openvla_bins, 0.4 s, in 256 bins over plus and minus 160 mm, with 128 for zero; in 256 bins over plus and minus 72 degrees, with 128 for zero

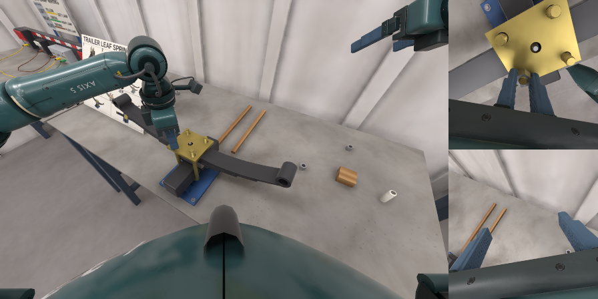R 348 -234 388, -12 -12 99, 99 -9 11, 98. L -137 -21 462, 0 67 74, 33 70 -63, 18. Base. Head 0 48. Camera 483, 0 -67 -74

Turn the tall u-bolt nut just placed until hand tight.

128 128 128 128 128 128 227 128 128 128 128 187 194 0 128 128 128 128 128
